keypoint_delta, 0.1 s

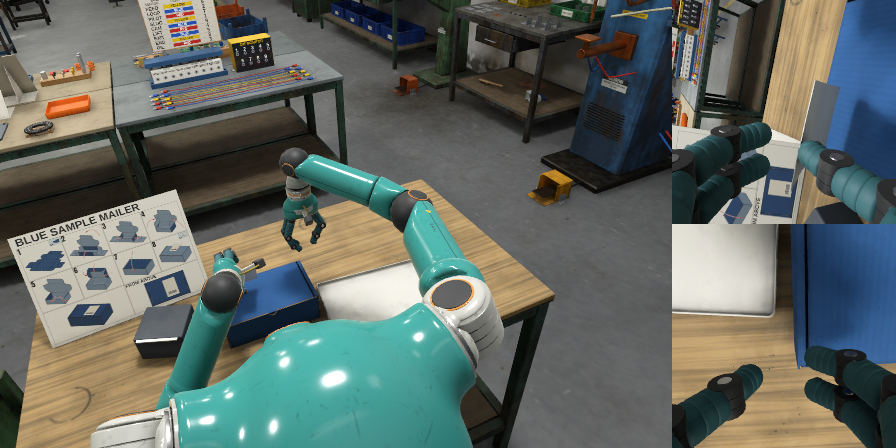R -135 750 946, -1 100 0, -92 -1 -38, 26, tips 0 -22 146, 12 21 147, -12 21 146. L -289 704 799, -16 50 85, 34 84 -43, 17, tips 0 18 145, 12 -16 146, -12 -16 146. Base. Camera 1739, -4 59 80, 100 7 0

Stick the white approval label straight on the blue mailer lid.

R499501500505500502497501498t500500500i500500500m500500500 L521507523498504497495496501t500500500i500500500m500501500 B500500500
